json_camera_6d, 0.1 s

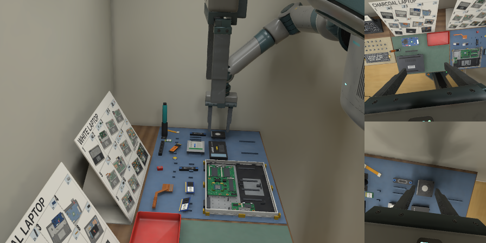R 156 30 1726, -3 87 50, 100 5 -3, 67. L 61 -70 746, -3 92 39, 0 -39 92, 128. Base. Camera 736, 3 -92 -39
{"right": {"position": [0.156, 0.030, 1.726], "rotation": [0.048, -0.499, 0.865, 0.998, 0.049, -0.027], "gripper": 0.067}, "left": {"position": [0.061, -0.070, 0.746], "rotation": [-1.000, -0.027, -0.008, 0.003, -0.388, 0.922], "gripper": 0.128}, "base": [0.000, 0.000, 0.000]}

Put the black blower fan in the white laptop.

{"right": {"position": [0.156, 0.034, 1.728], "rotation": [0.049, -0.498, 0.866, 0.998, 0.050, -0.028], "gripper": 0.067}, "left": {"position": [0.061, -0.070, 0.746], "rotation": [-1.000, -0.027, -0.008, 0.003, -0.389, 0.921], "gripper": 0.128}, "base": [0.000, 0.000, 0.000]}
